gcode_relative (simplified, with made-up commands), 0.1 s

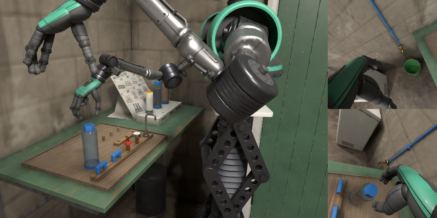R 532 44 226, 0 0 -100, 74 67 -1, 52, tips 15 13 124, 24 80 125, 7 81 126, -10 40 66, -22 39 59. L 419 426 462, 0 0 -100, -100 0 0, 96, tips 15 12 123, 21 -106 124, 4 -106 125, -13 -107 122, -28 -104 102. Base. Camera 173 944 542, 7 -95 -30, -100 -8 1

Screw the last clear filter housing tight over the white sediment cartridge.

T1 G91 G1 X0.3 Y2.4 Z-2.7 A0.0 B0.1 C0.4 S52.2
